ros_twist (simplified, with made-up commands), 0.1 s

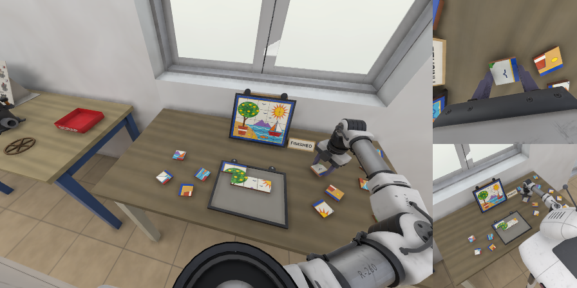R 788 -312 47, 1 0 -100, -81 -59 0, 54. Base. Camera 248 21 634, 68 18 -71, 26 -97 0

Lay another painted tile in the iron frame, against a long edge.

twist: {linear: {x: -0.031, y: 0.114, z: 0.048}, angular: {x: -0.01, y: 0.04, z: 0.99}}
gripper: {position: 0.045}
cmd_vel: {linear: {x: 0.000, y: 0.000}, angular: {z: 0.00}}
